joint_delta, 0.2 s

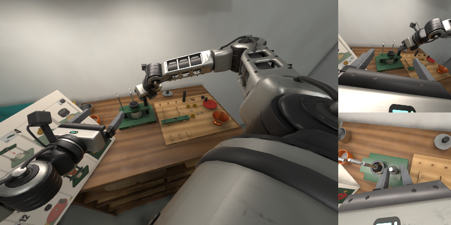R joints 94 62 -108 107 -124 56 63, 537 -305 141, 57 -5 -82, -8 -100 0, 30. L joints 84 29 -106 124 -14 -47 -81, 431 -88 241, 63 -76 -17, -77 -64 0, 106. Torso joints 404. Base. Head -44 44. Camera 99 -57 501, 52 -50 -69, -70 -72 0

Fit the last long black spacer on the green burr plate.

R530512479524506507507500 L499500500500499500500500 B500500500
